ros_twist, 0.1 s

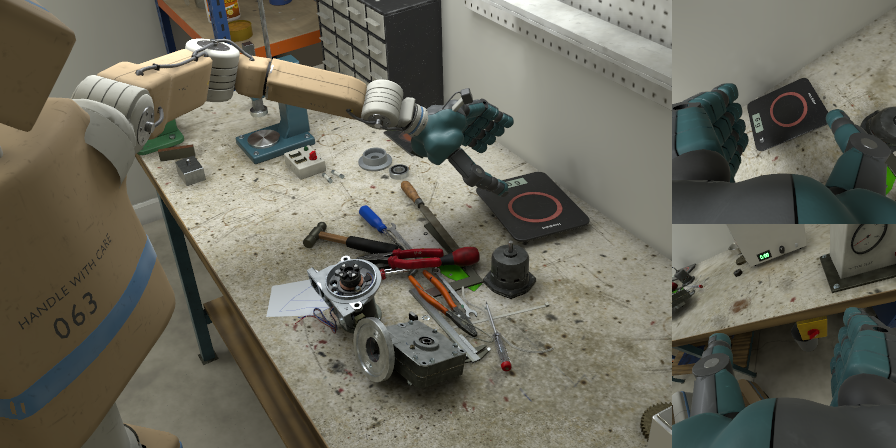R 595 -336 89, 52 72 -46, 66 -68 -32, 156, tips 0 -96 181, 43 93 184, 14 93 184, -14 93 184, -43 93 184. L 490 773 162, 74 35 -58, 25 -94 -24, 126, tips 0 78 180, 43 -74 184, 14 -74 184, -14 -74 184, -43 -74 184. Camera 712 -649 1046, -31 75 -58, 95 31 -10

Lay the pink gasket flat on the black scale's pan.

right_twist: {linear: {x: 0.004, y: 0.002, z: -0.002}, angular: {x: 0.00, y: 0.00, z: 0.00}}
right_gripper: {position: 0.156}
right_thumb: {thumb_x: 0.000, thumb_y: 0.000, thumb_z: 0.000}
right_index: {index_x: 0.000, index_y: 0.000, index_z: 0.000}
right_middle: {middle_x: 0.000, middle_y: 0.000, middle_z: 0.000}
right_ring: {ring_x: 0.000, ring_y: 0.000, ring_z: 0.000}
right_little: {little_x: 0.000, little_y: 0.000, little_z: 0.000}
left_twist: {linear: {x: -0.010, y: 0.000, z: -0.001}, angular: {x: -0.07, y: -0.03, z: -0.04}}
left_gripper: {position: 0.125}
left_thumb: {thumb_x: 0.000, thumb_y: 0.000, thumb_z: 0.000}
left_index: {index_x: 0.000, index_y: 0.000, index_z: 0.000}
left_middle: {middle_x: 0.000, middle_y: 0.000, middle_z: 0.000}
left_ring: {ring_x: 0.000, ring_y: 0.000, ring_z: 0.000}
left_little: {little_x: 0.000, little_y: 0.000, little_z: 0.000}
